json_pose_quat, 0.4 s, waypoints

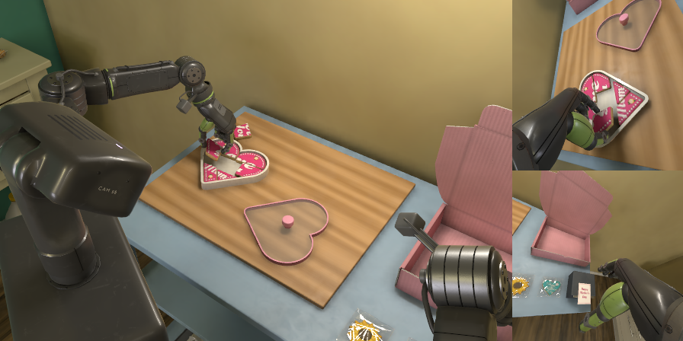R 480 -287 289, 1 0 -100, 100 0 1, 96, tips 15 -12 123, 21 106 124, 4 106 125, -13 107 122, -28 104 102. L 429 502 68, -20 17 -96, -77 58 26, 24, tips 15 -20 124, 15 -74 126, 6 -45 64, -10 -42 58, -21 -41 53. Base. Camera 46 -480 903, 34 67 -66, 88 -47 -1
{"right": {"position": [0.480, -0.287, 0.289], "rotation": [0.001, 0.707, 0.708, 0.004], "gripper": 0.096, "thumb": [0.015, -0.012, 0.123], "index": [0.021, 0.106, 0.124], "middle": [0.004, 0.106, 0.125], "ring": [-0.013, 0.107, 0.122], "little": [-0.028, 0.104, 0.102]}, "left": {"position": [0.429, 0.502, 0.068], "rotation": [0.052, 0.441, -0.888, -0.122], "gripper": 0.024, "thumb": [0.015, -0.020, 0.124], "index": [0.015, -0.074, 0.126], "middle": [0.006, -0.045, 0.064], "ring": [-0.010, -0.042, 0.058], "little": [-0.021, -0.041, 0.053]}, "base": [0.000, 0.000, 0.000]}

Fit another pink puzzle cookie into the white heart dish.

{"right": {"rotation": [0.001, 0.707, 0.707, 0.005]}, "left": {"position": [0.428, 0.508, 0.063], "rotation": [0.050, 0.431, -0.892, -0.128], "gripper": 0.009, "thumb": [0.016, -0.027, 0.123], "index": [0.016, -0.067, 0.125], "middle": [0.006, -0.044, 0.064], "little": [-0.021, -0.041, 0.052]}}
